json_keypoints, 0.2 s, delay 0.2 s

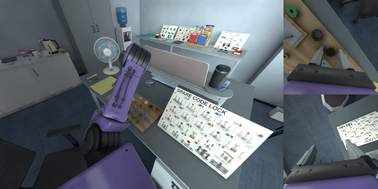R 461 -164 462, 0 0 -100, 0 100 0, 94. L 261 589 23, 0 0 -100, -76 66 0, 46. Base. Head 56 42. Camera 97 69 628, 42 62 -67, 83 -56 0
{"right": {"points": [460.8, -164.5, 581.5, 460.9, -221.5, 461.5, 461.0, -107.5, 461.5]}, "left": {"points": [260.5, 589.2, 142.7, 236.0, 610.3, 22.6, 285.5, 567.3, 22.8]}, "base": [0.0, 0.0, 0.000], "head": [0.978, 0.731]}

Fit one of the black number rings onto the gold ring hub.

{"right": {"points": [460.9, -164.5, 581.4, 461.1, -221.5, 461.4, 461.1, -107.5, 461.4]}, "left": {"points": [260.7, 589.3, 142.7, 253.3, 595.4, 22.7, 268.5, 582.3, 22.8]}, "base": [0.0, 0.0, -0.001]}
